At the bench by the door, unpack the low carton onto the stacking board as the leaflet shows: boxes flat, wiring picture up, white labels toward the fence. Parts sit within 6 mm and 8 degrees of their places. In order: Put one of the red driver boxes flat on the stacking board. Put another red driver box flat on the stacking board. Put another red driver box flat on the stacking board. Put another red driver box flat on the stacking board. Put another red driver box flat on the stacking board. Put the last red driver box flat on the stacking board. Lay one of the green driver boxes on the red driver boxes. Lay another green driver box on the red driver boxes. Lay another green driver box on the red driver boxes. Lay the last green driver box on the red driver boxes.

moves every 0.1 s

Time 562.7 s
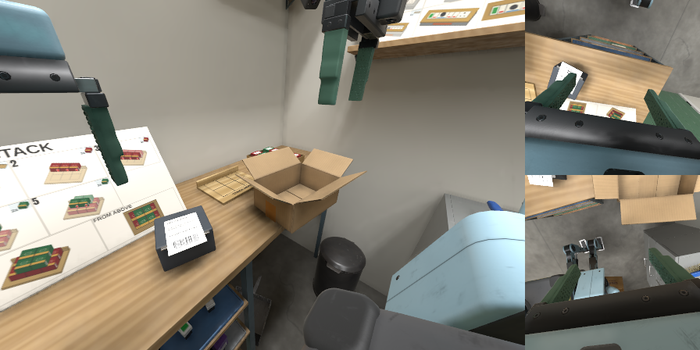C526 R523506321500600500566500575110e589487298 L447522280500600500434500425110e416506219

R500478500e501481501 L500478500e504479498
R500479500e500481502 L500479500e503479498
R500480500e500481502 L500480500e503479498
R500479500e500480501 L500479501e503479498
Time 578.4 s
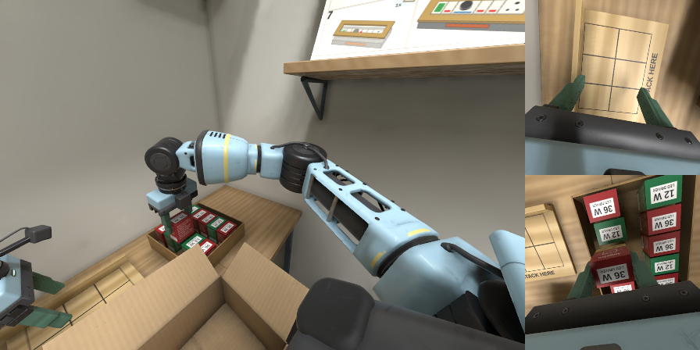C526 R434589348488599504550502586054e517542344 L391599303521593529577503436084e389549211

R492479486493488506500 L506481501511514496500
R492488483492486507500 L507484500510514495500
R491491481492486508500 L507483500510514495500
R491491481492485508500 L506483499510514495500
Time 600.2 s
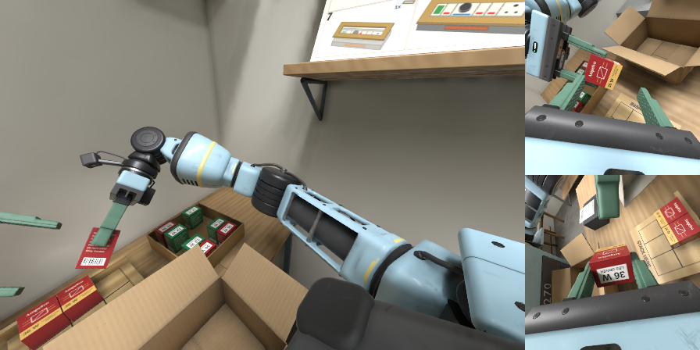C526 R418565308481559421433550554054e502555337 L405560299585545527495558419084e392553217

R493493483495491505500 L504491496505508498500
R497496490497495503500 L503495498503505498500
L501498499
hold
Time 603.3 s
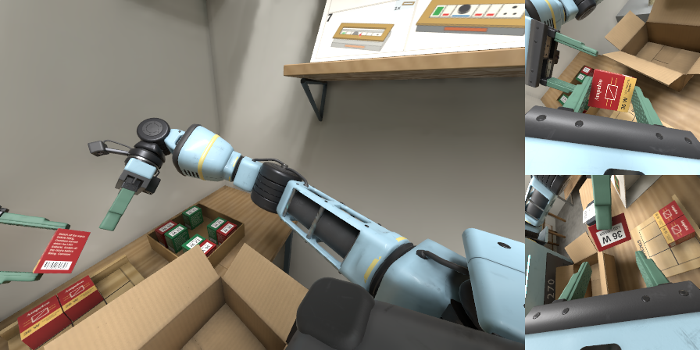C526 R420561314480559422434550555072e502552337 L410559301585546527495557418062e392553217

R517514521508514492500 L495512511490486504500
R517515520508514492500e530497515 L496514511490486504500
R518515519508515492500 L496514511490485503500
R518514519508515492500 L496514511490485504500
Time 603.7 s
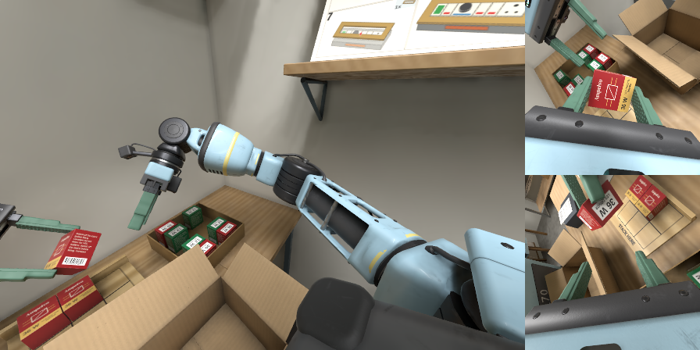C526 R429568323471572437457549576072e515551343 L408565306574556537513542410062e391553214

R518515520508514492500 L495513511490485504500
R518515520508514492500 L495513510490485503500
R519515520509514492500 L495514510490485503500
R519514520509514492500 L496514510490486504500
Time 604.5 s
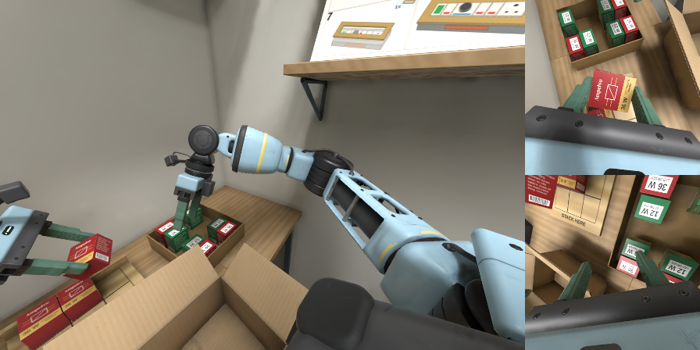C526 R445581340471591470505533594072e534549348 L404577315548576544550518415062e392548215

R520513520508515492500 L495514509490485503500
R520514520508514492500 L495513509490485503500
R520515520509514492500 L495514509489485504500
R520513519509515492500 L496513509489486504500
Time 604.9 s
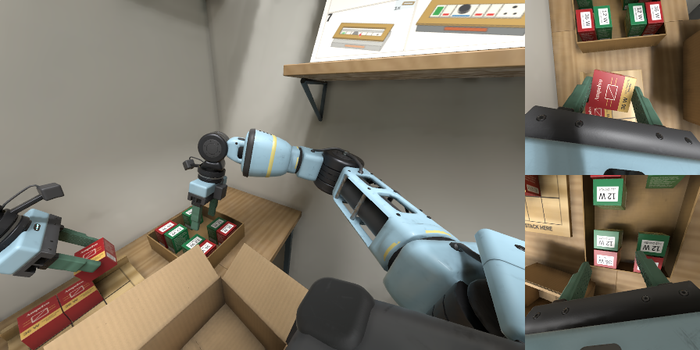C526 R454587349477597487529519594072e541548349 L402583319535585540567508426062e395546220

R520513519508515492500 L496513508490486504500
R521513520508514492500 L495514508490485504500
R520513518508513492500 L495513509490486504500
R514509513506510494500 L492514509491490504500
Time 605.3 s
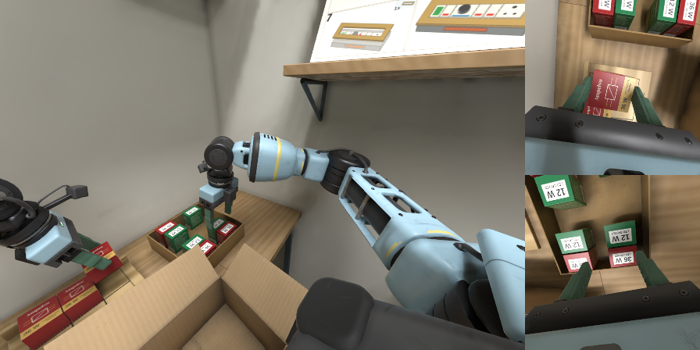C526 R462593356488599502549504587072e544548349 L400589323523592533580501441062e401544228

R508505508503506497500 L489514508492494504500
R505503505502504498500 L488513507492496504500
R504502502 L493507504
R502501501
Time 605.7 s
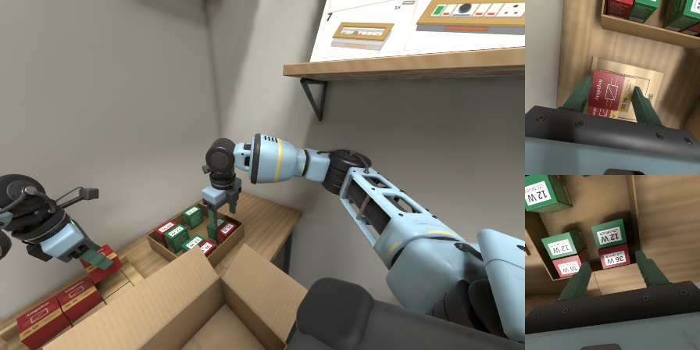C526 R464594358491599505553501585072e545548349 L396593325518595526583500444062e413546238

L499500500
L500500500
R499502500500500500497 L501502500
R500513499e501500500 L501513501
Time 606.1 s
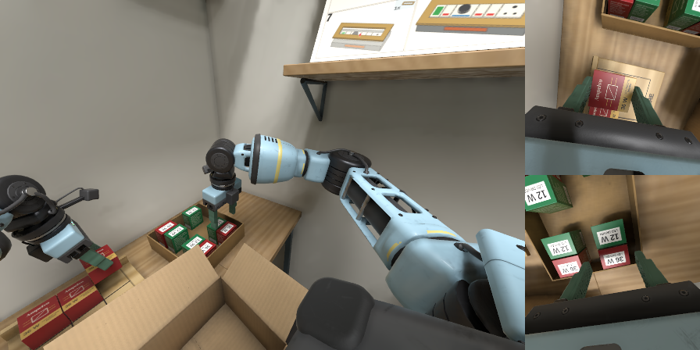C526 R464595358490599505553501585069e545548349 L396594325517595526583500444062e412546238

R501525497501500499500 L500524501
R501529498 L500528501
R500527499 L500525500
R500520500 L500519500
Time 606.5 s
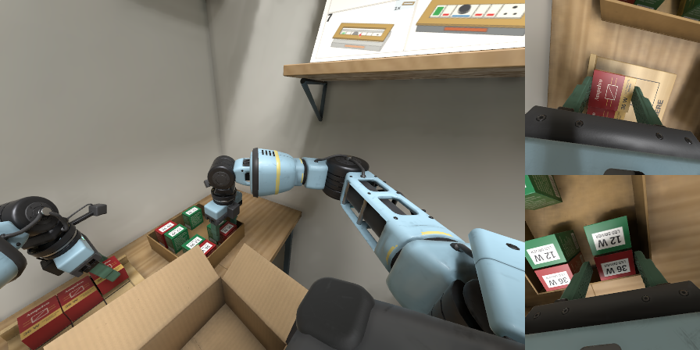C526 R465605357492599506553499585069e546552349 L396604325518595526583500444062e412552238

R500513500 L500511500
R500506500
R500502500 L500501500
hold
R500500500500499500477 L500500500500500500510
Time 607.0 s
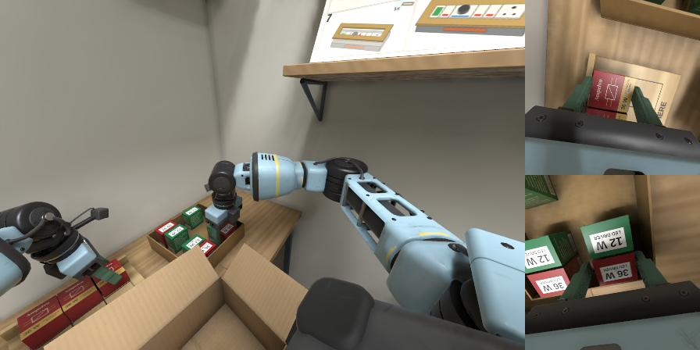C526 R465609357491599506553500585069e546553349 L396607325518595526583500444062e413553238

L500500500500500500507
hold
hold
R500495500 L500494500
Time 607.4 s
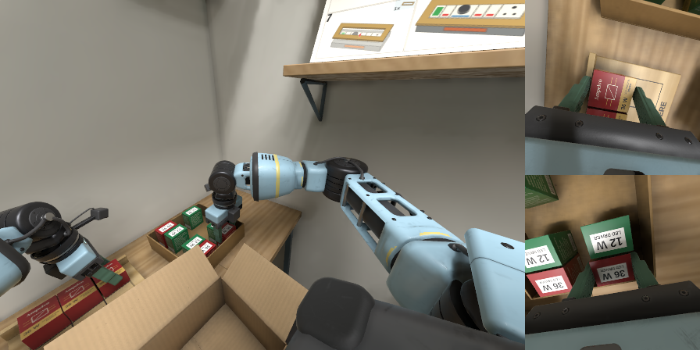C526 R465609357491599506552499585054e546553349 L396607325518595526583500445069e412553238

R500486500 L500483500
R500478500 L500478496501502500515
R500473500 L502482488502504500500
R500472499 L503488482504505499500
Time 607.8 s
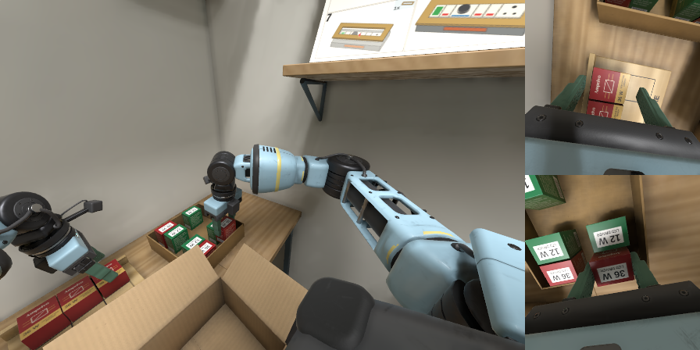C526 R465601357491599506552500585054e545550349 L396600323518595527582501442084e407549234

R499471499 L505490480505506498500e468490469
R496473496498498501500e498486499 L507491475506508498500
R492475492496495503500e497487499 L509492468507510498500
R487479487495492505500e494494500 L509492461509511498500
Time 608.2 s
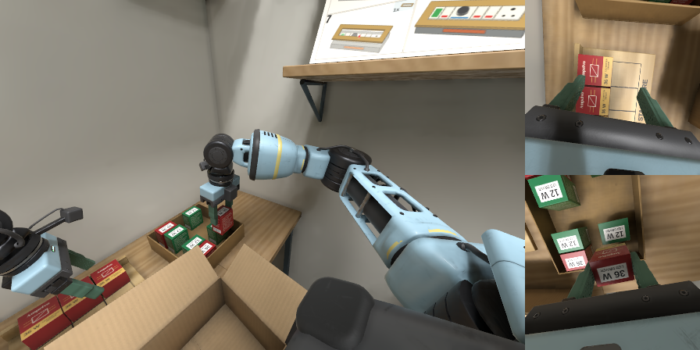C526 R463589356489599503549503587054e544545349 L399596312523592533574505433084e393545217

R483487482493488506500e492502500 L510493456510513498500
R479489479492486507500e490503500 L511490454510514497500
R478489478492485509500e490500499 L512488455510515497500
R479493477492485508500 L512495453509515497500
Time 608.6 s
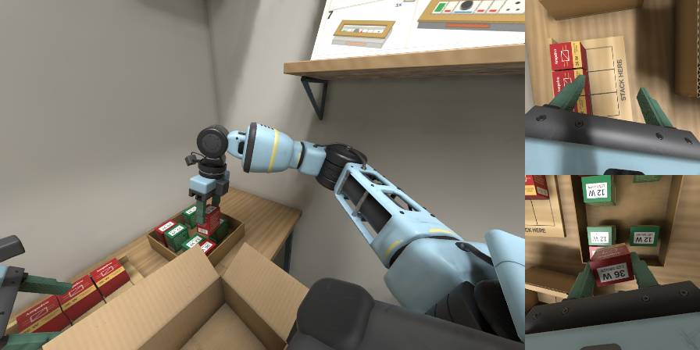C526 R455584347480597489530517594054e541546349 L404593293533586540560513421084e382547194

R478489477491485509500 L511489455511514497500
R479495477491485508500 L511495456510514497500
R479490477492485508500 L509489464510514497500
R479490477492485508500 L508487472510515497500
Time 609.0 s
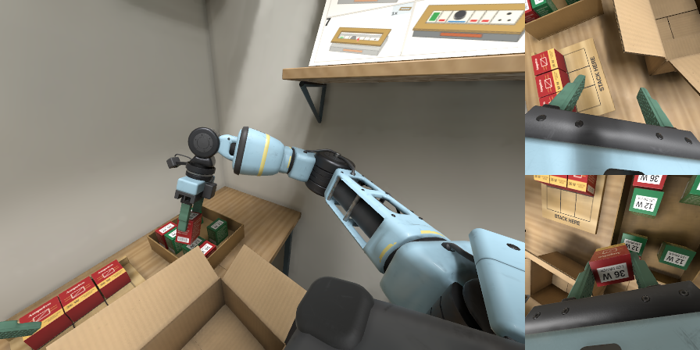C526 R445581338472592472506531595054e534549349 L408590275544577545544525414084e379552174

R479490477491485508500 L505486483510515496500
R480490477491485508500e482505497 L503484494509515495500
R480490478491485509500e482503497 L501482505509514495500
R480490478491485509500 L499480515509514495500
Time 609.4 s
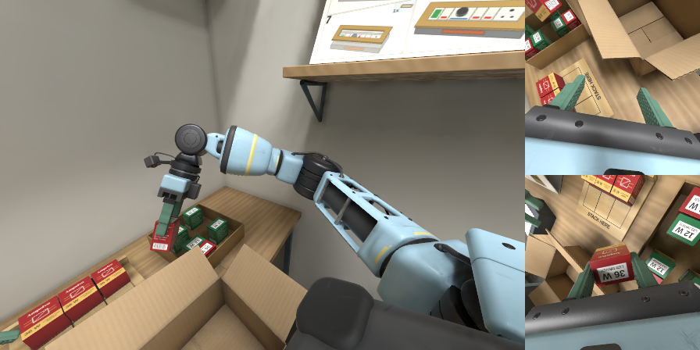C526 R437575328469583453480542588054e527550347 L410582271559568545527536411084e379555170

R480489477492485508500 L497478523508514495500
R481489478492486508500 L496479527508514495500
R481490478491486508500 L496479528509514495500
R481490478491485508500 L496478528509514495500
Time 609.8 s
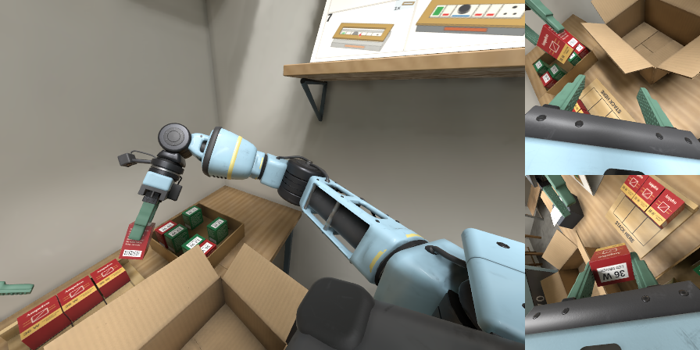C526 R428570318472572437456549576054e516553344 L409572282572557539510546412084e380557186

R481490477492485508500 L496478528508514495500
R482490477492485508500 L496478527508514495500
R483490478492486508500 L496479526508513495500
R485491481493488507500 L496482523507511496500
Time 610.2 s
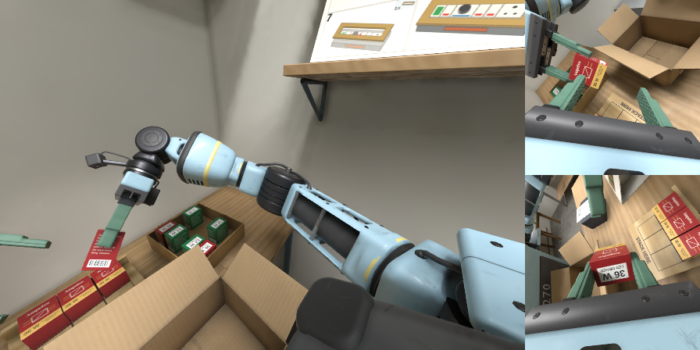C526 R420566309479561423435550557054e504555338 L407562293583547529496557418084e387554207

R489493486494490505500e481496488 L497486517505509497500
R493495491496494503500e488497492 L498492510503505498500
R497497496499498502500
L500499501501500500500
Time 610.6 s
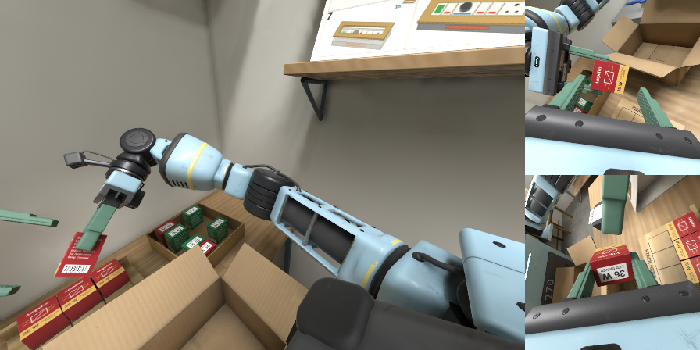C526 R417563304484555418427549547054e498554334 L406558298587543523491561422084e394550219

R500500500500500500500
hold
hold
hold
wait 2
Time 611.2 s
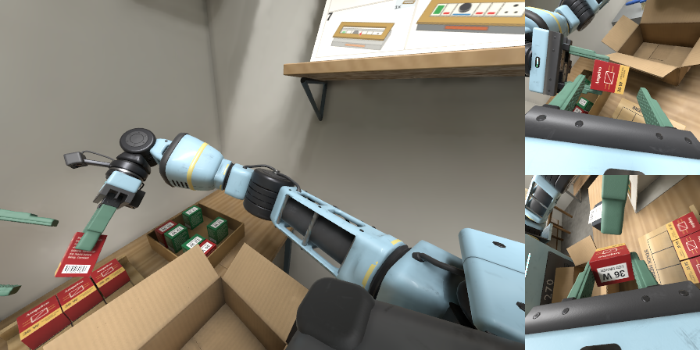C526 R417563304484555418427549547054e498554334 L406558298587543524491562422084e394550218

hold
L510502504499500500500
L519504507
L522506507
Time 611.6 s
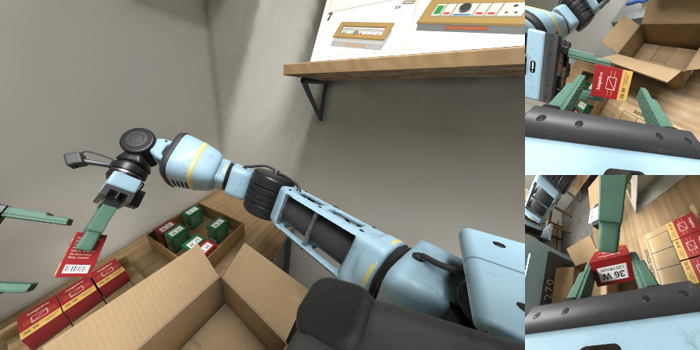C526 R417563304484555418427549547054e497554334 L411559300587543523491561421084e393552218

L518506506
L512505504
L507503502
L503502500
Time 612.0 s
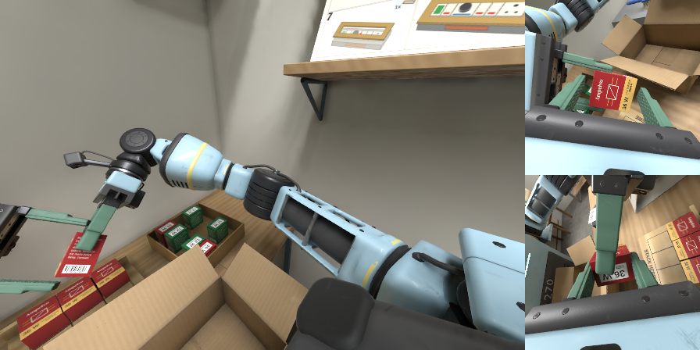C526 R417563304484555418427549547054e498554334 L416561302587543523491561421084e393554218

hold
hold
L500500501500500500470
hold
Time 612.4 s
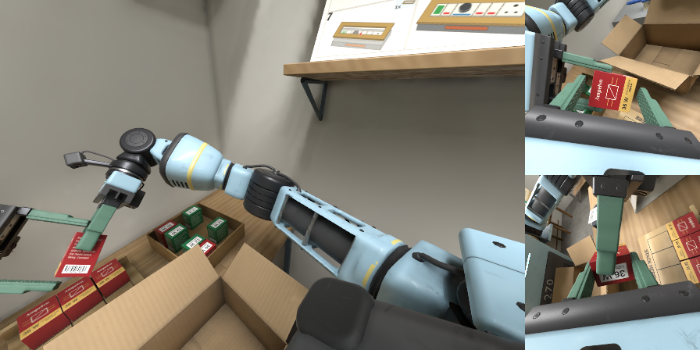C526 R417563304484555418427549547054e498554334 L416561302587543523491561421075e393554218

hold
hold
hold
R500500500
R500500500500500500517
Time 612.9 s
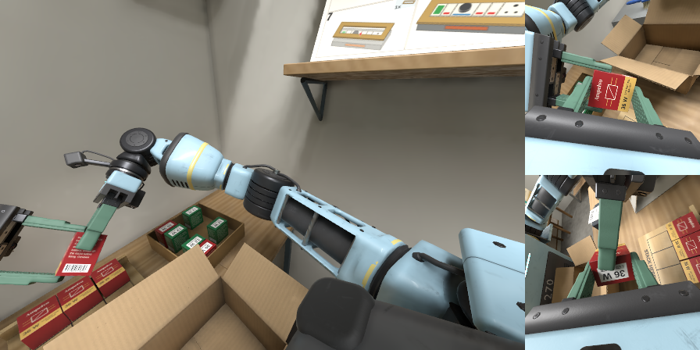C526 R417563305484555418427549548054e498554334 L416561302587543523491561421062e393554218

hold
hold
hold
R500499502 L499498499
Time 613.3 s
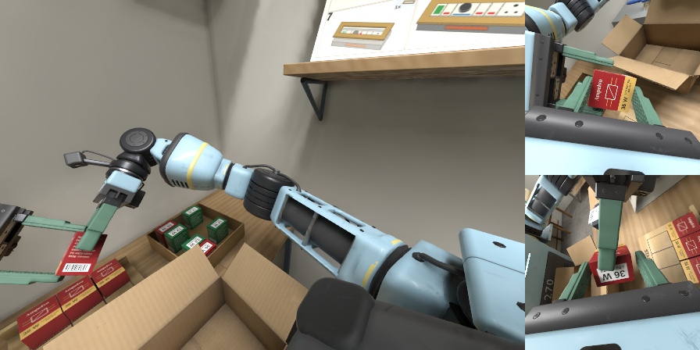C526 R417563305484555418427549548071e498554334 L416561302587543523491561421062e393554218

R501492511 L491492494e498493495
R502486520501501499500 L483487490499498500500e495488493
R501492523503505497500 L483492490496494501500
R499503523506510495500 L488502493493490503500
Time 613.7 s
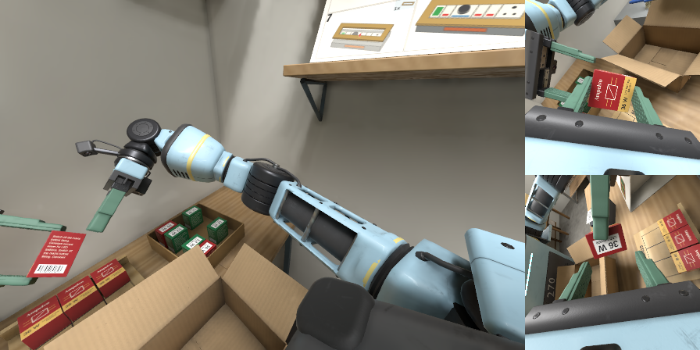C526 R417560313481558421431550553071e497550334 L410558298585545527495558418062e391551215

R497511522507513493500 L492511496490488504500
R497513520508514492500 L494514498490486504500
R497515519508515492500 L495515498490485504500
R497514519509515492500 L494515497489485504500
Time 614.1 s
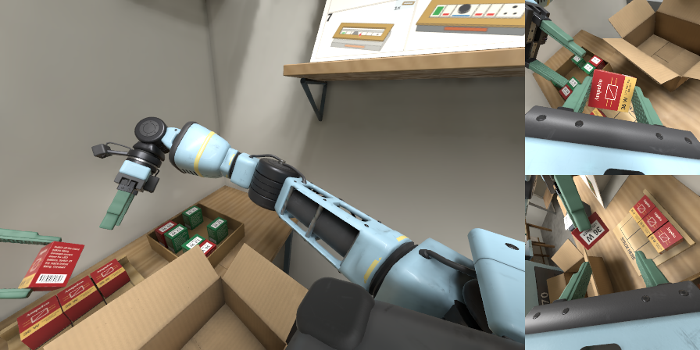C526 R416566321473569433450550571071e500549336 L408564297576555536510545411062e386551206

R498515520509515492500 L494515497489486504500
R498515520508515492500 L494515498490486504500
R498515520508515492500 L494515498490486504500
R498514520509515493500 L494515497489485505500
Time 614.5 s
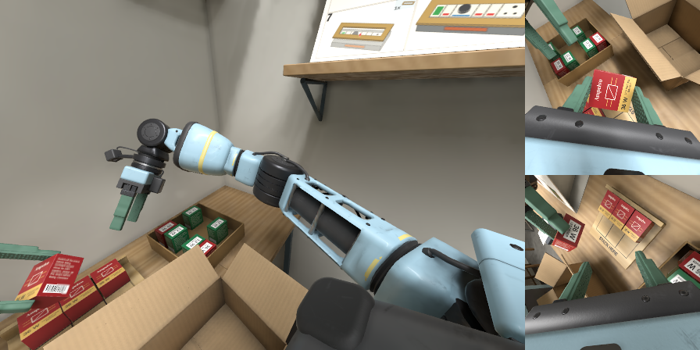C526 R415573330469580449474545585071e503548337 L405571296564565541527531409062e384550200

R499514520509515492500e504491502 L494515496489485505500
R499514520508515492500 L495515497489485504500e498487490
R498513520508515492500 L494515496489486504500e499487493
R498513520509514493500 L494513497490486505500
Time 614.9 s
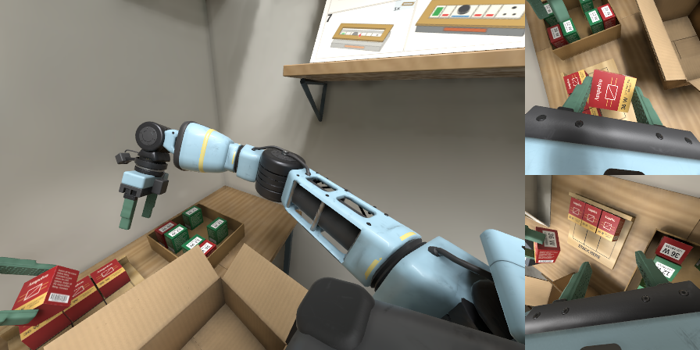C526 R414579338470589466499536593071e503544337 L402577295550576542545518413062e383545196

R499516520509514492500 L494518496489485504500
R500513520508515492500 L494513496490485504500
R500514519508515492500 L494514495489486504500
R500513519508515492500 L494514495489486505500
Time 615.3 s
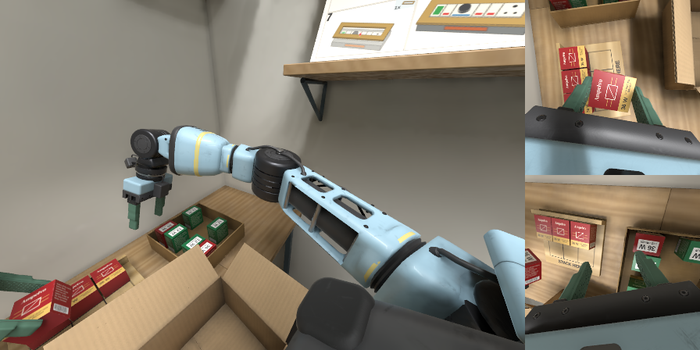C526 R414585347476596483523523595071e501543336 L400584293536585538563508423062e383542195

R500513520509515492500 L494515496489486505500
R500513520509514492500 L494515496490486504500
R500513519508514492500 L495515495489486504500
R500512518508514493500 L495513495490486504500
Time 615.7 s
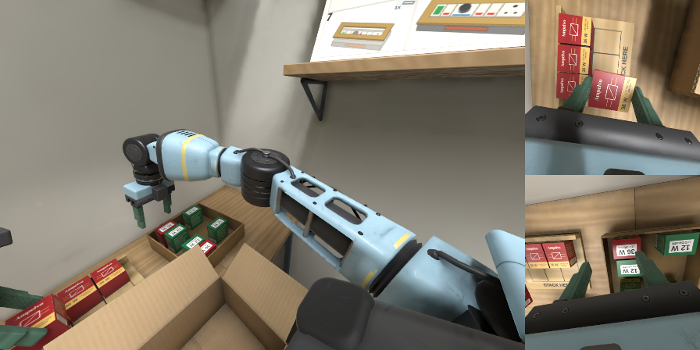C526 R414591355486599499545507589071e495542332 L398590291523592531578501437062e384538197

R501509514507511494500 L496510496492489504500
R501506509504507496500 L497507497495493502500
L499503498497497501500
R500501502501501500500
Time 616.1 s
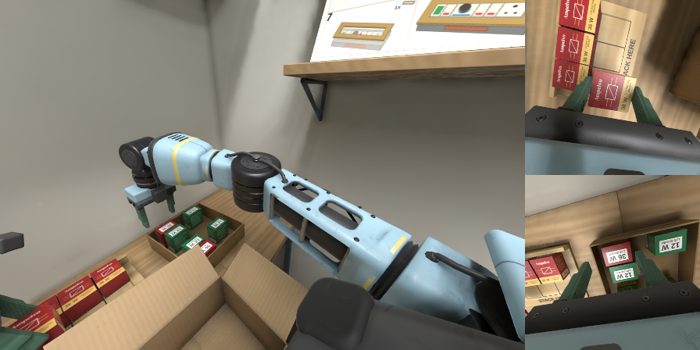C526 R414593359491599505553501585071e491543328 L397593290518595526583500445062e385536199

R500500500501500500500
hold
R500502500500500500492 L500502500
R502514503 L500513500e500502501
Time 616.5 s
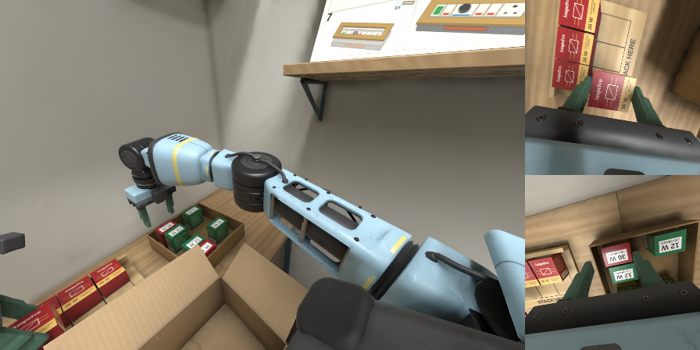C526 R414594359491599506553500585063e491543328 L397594290518595526583500445062e385536199

R504527506500499500500 L500525500
R503532505 L501528500
R501529502 L500526500
R500522500 L500518500
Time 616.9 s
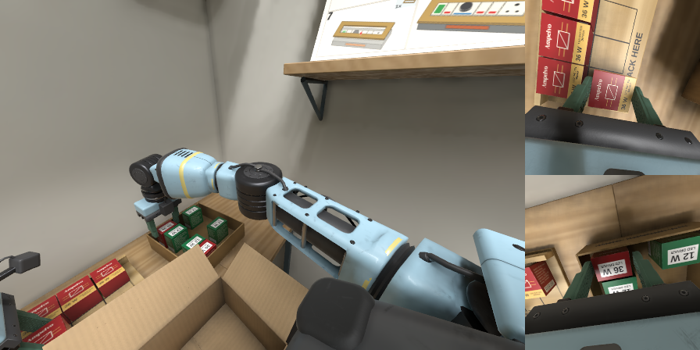C526 R416606360491599506553500585063e492549330 L397605290518595526583499444062e385540199

R500514499 L500511500
R500507500
hold
L500500500
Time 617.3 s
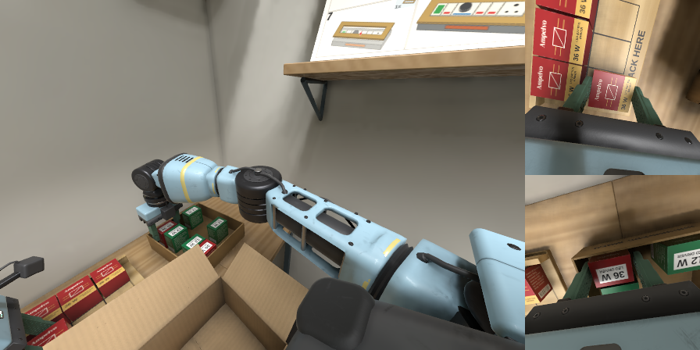C526 R416609360491599506553500585063e492552330 L397607290518595526583500444062e385542200

R500500499500500500482 L500500500500500500510
L500500500500500500507
R500500500
hold
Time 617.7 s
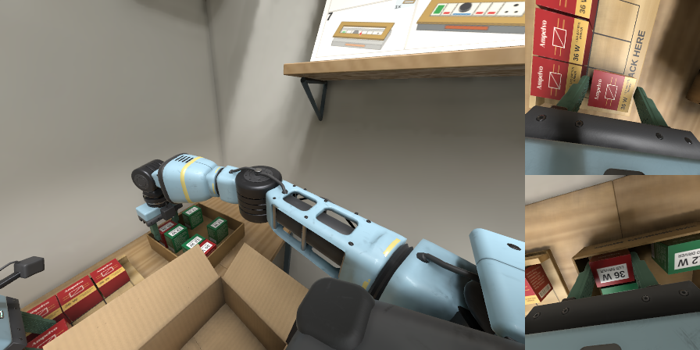C526 R416609360491599506553500585054e493552330 L397607290518595526583500444072e385542200

R500499500 L500500500501500501500
R500494500 L501497501504500504500
R500486500 L502495501506500509500
R500473500e498482498 L501494501507500512500
